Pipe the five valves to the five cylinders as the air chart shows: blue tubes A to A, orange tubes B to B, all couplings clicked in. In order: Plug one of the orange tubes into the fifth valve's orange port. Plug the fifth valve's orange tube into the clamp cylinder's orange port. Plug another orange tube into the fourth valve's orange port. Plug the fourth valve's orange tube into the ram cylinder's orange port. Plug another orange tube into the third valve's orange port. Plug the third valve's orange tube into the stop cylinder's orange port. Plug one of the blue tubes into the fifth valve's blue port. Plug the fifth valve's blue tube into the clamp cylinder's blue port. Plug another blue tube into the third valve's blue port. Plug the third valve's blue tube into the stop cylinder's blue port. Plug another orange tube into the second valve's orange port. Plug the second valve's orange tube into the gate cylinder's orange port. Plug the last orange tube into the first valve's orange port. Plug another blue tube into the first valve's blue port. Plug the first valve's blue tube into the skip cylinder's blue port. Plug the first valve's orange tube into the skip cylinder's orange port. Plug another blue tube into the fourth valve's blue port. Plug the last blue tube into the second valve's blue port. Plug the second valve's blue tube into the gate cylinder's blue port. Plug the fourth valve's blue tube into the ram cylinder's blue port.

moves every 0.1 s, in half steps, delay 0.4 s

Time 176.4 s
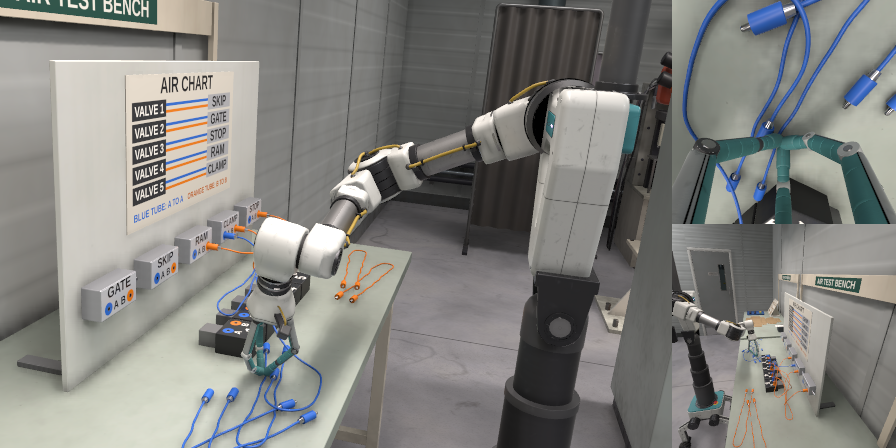C516 R480650523491595530402487512000t500493699i501501698m494503700e530565580

Rt500510497i487492494m516491493
Rt500502500i497498499m506497498
Ri498498499m505497498
Rt500502499
R502496499
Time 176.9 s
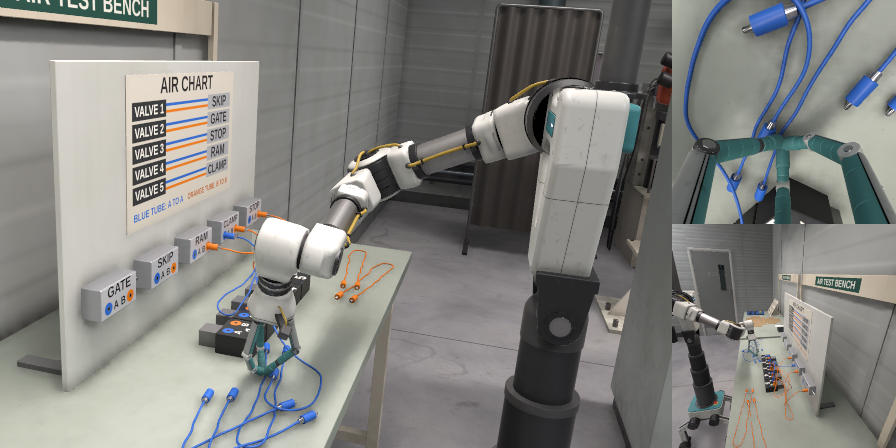C516 R480650523491595530402487512000t500494698i501501698m494502700e530564580

R500482497t500499499i501500499m502499498
R499466496500502500500t500492500i510505500m494504499
R499450490t500487500i516509501m488507500
R504444486m488508501
R509442482m493505501
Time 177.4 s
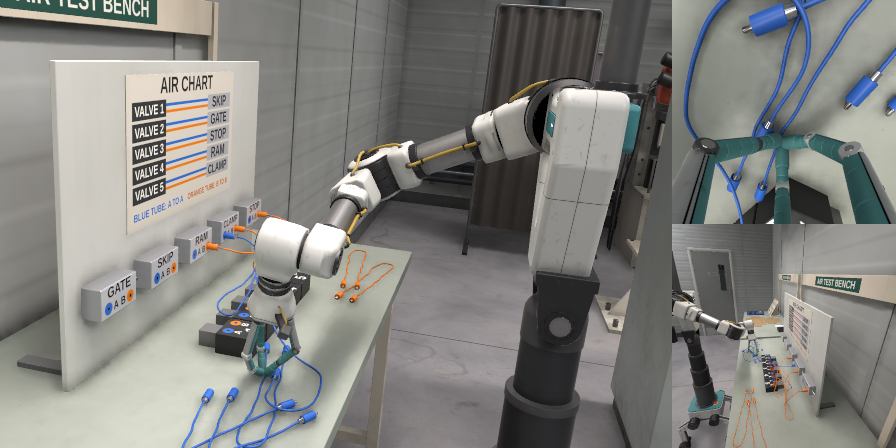C516 R480650523491595530402487512000t500492699i502502699m493502700e530564580

R514444480
R519446476t500501501m501500500e487476498
R519448476500502500500i499500500e483466496
R514460480e485468497
hold
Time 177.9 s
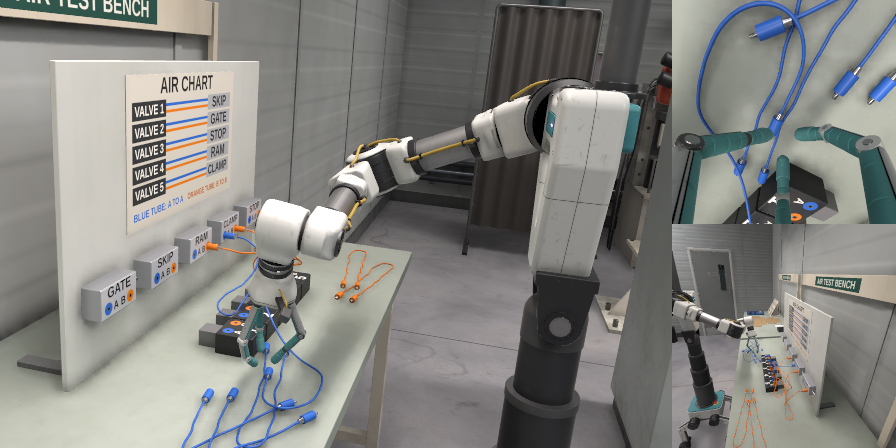C516 R480641521491595530402487513030t500479699i518510700m481510700e528561580

hold
Rt500501500i499499500m501500500
hold
hold
R499516498500496500500
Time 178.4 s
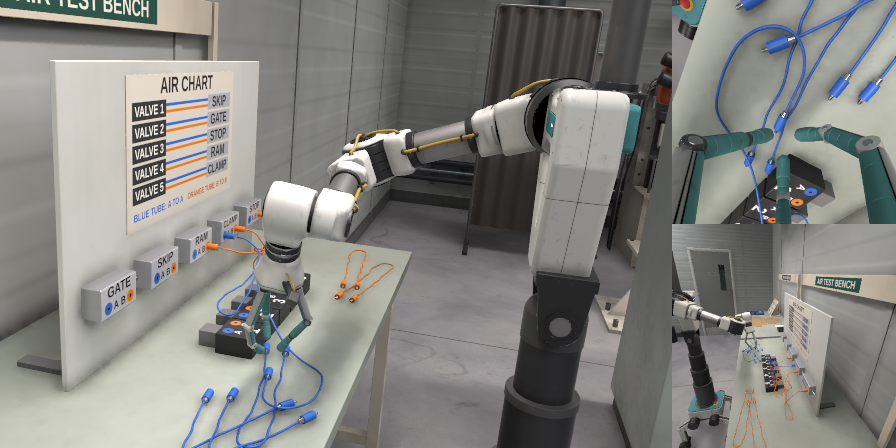C516 R483633517491595529402487514028t500480700i518510700m482509700e526556580

R496534498500492500500
R496552498502488499500
R496558498501486502500
R499560498501486502500
R500558500501488502500
R502552499500490500500
